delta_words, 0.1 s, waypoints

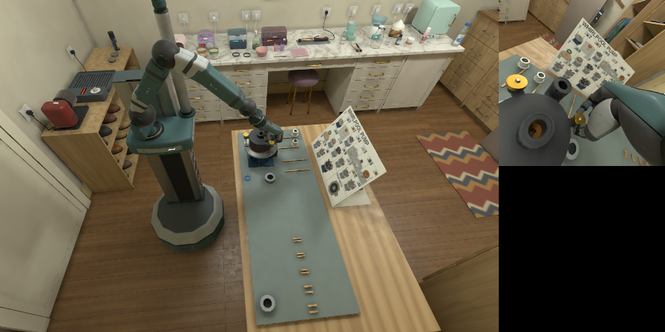R 103 850 829, 0 100 0, 99 0 -11, 8, tips 7 31 124, 17 64 125, 6 44 70. Base. Camera 1921, 0 78 63, 100 0 0

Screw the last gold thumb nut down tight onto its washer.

R left 1 up 1 near 2 tipaway 0 open 2t510497500i497504500m500500500 B500500500
